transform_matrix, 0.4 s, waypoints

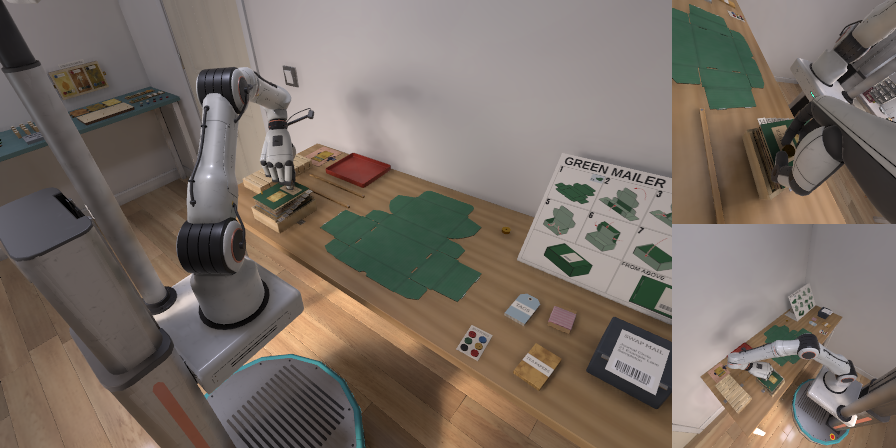R 500 272 91, 0 -1 -100, -76 -65 0, 4, tips 25 47 155, 26 82 157, 9 63 94, -15 60 83, -31 58 75. Base. Camera -175 -634 749, 55 58 -60, 67 -74 -10
matrix: 0.652 -0.758 0.003 0.500 -0.758 -0.652 -0.010 0.272 0.010 0.004 -1.000 0.091; gripper: 0.004; thumb: 0.025 0.047 0.155; index: 0.026 0.082 0.157; middle: 0.009 0.063 0.094; ring: -0.015 0.060 0.083; little: -0.031 0.058 0.075
base: 0.000 0.000 0.000

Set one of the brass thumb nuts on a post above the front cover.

matrix: 0.652 -0.759 0.003 0.499 -0.759 -0.652 -0.010 0.272 0.010 0.004 -1.000 0.087; gripper: 0.000; thumb: 0.025 0.051 0.154; index: 0.026 0.079 0.155; middle: 0.009 0.063 0.093; little: -0.031 0.058 0.076
